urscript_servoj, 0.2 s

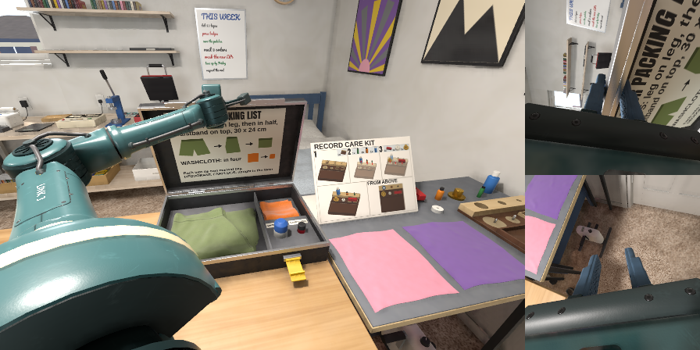R joints 84 68 -66 136 63 -86 66, 444 -243 1070, 67 1 -75, 0 -100 -2, 36. L joints 68 96 -57 99 15 -66 -13, 439 719 1201, 49 86 -11, -5 -9 -99, 22. Torso joints 381. Base. Head 50 28. Camera 89 70 1338, 57 68 -47, 77 -64 0
servoj([1.4585, 1.1896, -1.1581, 2.3788, 1.0997, -1.5059, 1.1502]) # right
rq_move(172) # right
servoj([1.1782, 1.6748, -1.0029, 1.7266, 0.2609, -1.1520, -0.2325]) # left
rq_move(205) # left
set_torso([0.381])
set_base([0.000, 0.000, 0.0000])
set_head([0.8717, 0.4876])

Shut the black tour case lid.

servoj([1.4588, 1.1909, -1.1574, 2.3805, 1.1004, -1.5060, 1.1507]) # right
servoj([1.1681, 1.7045, -1.0196, 1.7879, 0.2402, -1.1760, -0.1736]) # left
rq_move(217) # left
set_base([0.000, 0.000, -0.0002])
set_head([0.8700, 0.4878])
